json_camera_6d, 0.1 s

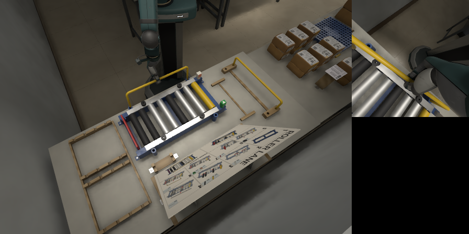R -95 -188 912, 33 81 48, -39 -34 85, 0, tips 16 41 122, 20 52 125, 5 53 123. Base. Camera 902, -3 -44 -90
{"arm": {"position": [-0.095, -0.188, 0.912], "rotation": [-0.857, 0.471, -0.208, -0.394, -0.339, 0.854], "gripper": 0.000, "thumb": [0.016, 0.041, 0.122], "index": [0.020, 0.052, 0.125], "middle": [0.005, 0.053, 0.123]}, "base": [0.000, 0.000, 0.000]}

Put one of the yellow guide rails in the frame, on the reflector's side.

{"arm": {"position": [-0.094, -0.187, 0.915], "rotation": [-0.857, 0.472, -0.208, -0.394, -0.340, 0.854], "gripper": 0.000, "thumb": [0.018, 0.046, 0.120], "index": [0.021, 0.048, 0.124], "middle": [0.004, 0.052, 0.123]}, "base": [0.000, 0.000, 0.000]}
